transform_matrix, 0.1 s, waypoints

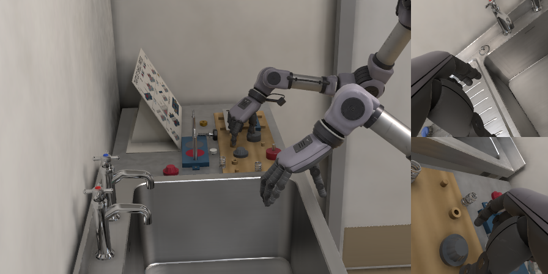R 556 -376 71, 14 -13 -98, 79 61 4, 41, tips 15 8 125, 24 84 126, 5 44 74, -11 40 66, -27 37 60. L 520 425 293, 0 0 -100, -100 0 0, 96, tips 15 12 123, 26 -105 124, 5 -106 125, -16 -106 122, -40 -102 103. Base. Camera 735 1558 923, -3 -92 -40, -100 4 -3
right matrix: -0.594 0.792 0.143 0.556 0.783 0.609 -0.126 -0.376 -0.187 0.037 -0.982 0.071; gripper: 0.041; thumb: 0.015 0.008 0.125; index: 0.024 0.084 0.126; middle: 0.005 0.044 0.074; ring: -0.011 0.040 0.066; little: -0.027 0.037 0.060
left matrix: 0.000 -1.000 0.000 0.520 -1.000 0.000 0.000 0.425 0.000 0.000 -1.000 0.293; gripper: 0.096; thumb: 0.015 0.012 0.123; index: 0.026 -0.105 0.124; middle: 0.005 -0.106 0.125; ring: -0.016 -0.106 0.122; little: -0.040 -0.102 0.103
base: 0.000 0.000 0.000

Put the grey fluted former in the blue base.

right matrix: -0.593 0.792 0.143 0.556 0.783 0.609 -0.125 -0.376 -0.186 0.037 -0.982 0.056; ring: -0.012 0.040 0.067
